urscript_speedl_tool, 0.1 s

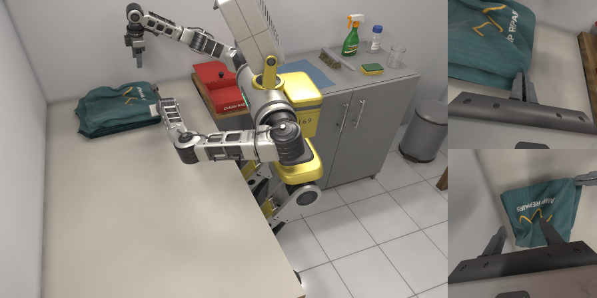R -377 745 1372, -13 99 6, 38 11 -92, 68. L -280 904 1227, -30 62 73, 92 0 38, 3. Base. Camera 1748, -1 68 73, 100 1 0

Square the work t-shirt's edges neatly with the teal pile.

speedl(in_tool([-0.006, -0.002, 0.001, 0.00, 0.00, 0.00]), a=5) # right
rq_move(96) # right
speedl(in_tool([0.007, -0.003, 0.020, 0.00, 0.00, 0.00]), a=5) # left
rq_move(252) # left
set_base([0.000, 0.000, 0.00])
